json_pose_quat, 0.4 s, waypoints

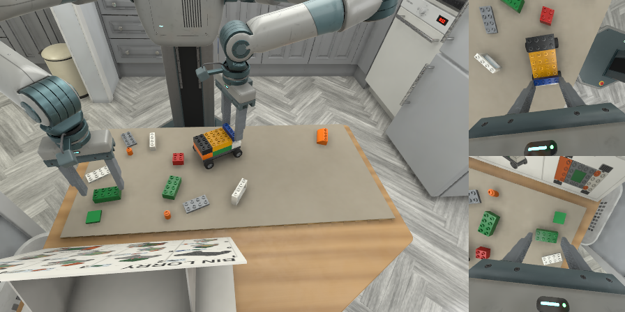R 671 -183 56, 0 0 -100, 16 -99 0, 76. L 503 156 90, 0 0 -100, -90 -43 0, 62. Base. Camera 1064 92 594, -67 9 -74, 8 100 5
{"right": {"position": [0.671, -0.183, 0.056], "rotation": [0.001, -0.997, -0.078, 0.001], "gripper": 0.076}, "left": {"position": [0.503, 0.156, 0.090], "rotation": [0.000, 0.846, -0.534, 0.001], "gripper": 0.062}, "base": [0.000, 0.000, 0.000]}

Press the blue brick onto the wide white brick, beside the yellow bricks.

{"right": {"position": [0.671, -0.183, 0.055]}, "left": {"position": [0.505, 0.155, 0.088], "gripper": 0.052}}
